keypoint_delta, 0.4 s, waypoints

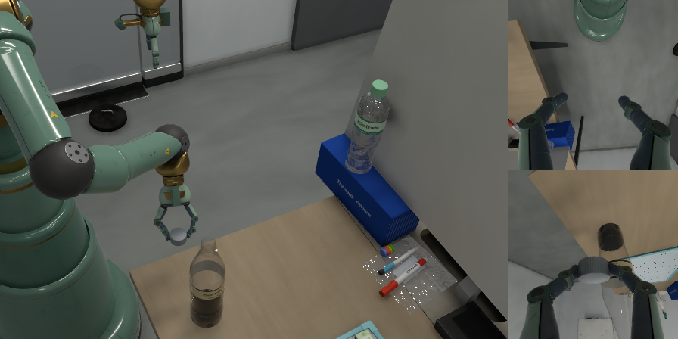R -75 914 684, 10 85 -51, 98 0 20, 24, tips 0 -17 96, 0 17 96. L -149 753 1002, 0 100 -1, -28 0 96, 50, tips 0 31 96, 0 -30 97. Camera 1065, 5 73 68, 100 -7 0

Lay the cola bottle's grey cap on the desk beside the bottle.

R497586503516501504486501498t500518492i500472486 L500500500501500496499500504t500500500i500500500
